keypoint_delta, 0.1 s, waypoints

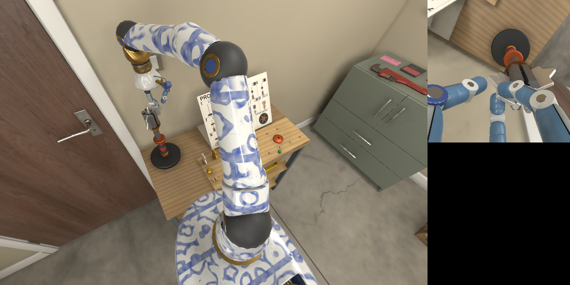R -223 503 552, 4 100 2, -86 4 -51, 11, tips 0 -24 147, 8 3 147, -8 3 147. Base. Head -29 54. Camera 867, 0 81 58, 100 0 0

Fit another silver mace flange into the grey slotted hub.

R500528500504500502496500498t500499500i482499491m518498490 B499499501 E500500
